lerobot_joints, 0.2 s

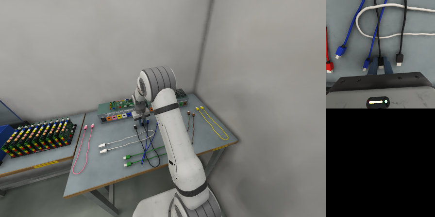R joints -10 36 98 0 45 -1, 610 94 16, 0 0 -100, -18 98 0, 17. Torso joints 402. Base. Camera 5 125 644, 74 -23 -64, -30 -96 0
{"j1.pos": -9.6, "j2.pos": 36.2, "j3.pos": 98.4, "j4.pos": 0.2, "j5.pos": 45.2, "j6.pos": -0.8, "grip.pos": 15, "t1.pos": 402.4, "forward.pos": 0.0, "left.pos": 0.0, "turn_left.pos": 0.0}

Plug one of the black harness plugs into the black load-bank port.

{"j1.pos": -9.3, "j2.pos": 33.7, "j3.pos": 97.4, "j4.pos": 0.3, "j5.pos": 48.7, "j6.pos": -1.1, "grip.pos": 0, "t1.pos": 402.4, "forward.pos": 0.1, "left.pos": 0.0, "turn_left.pos": 0.0}
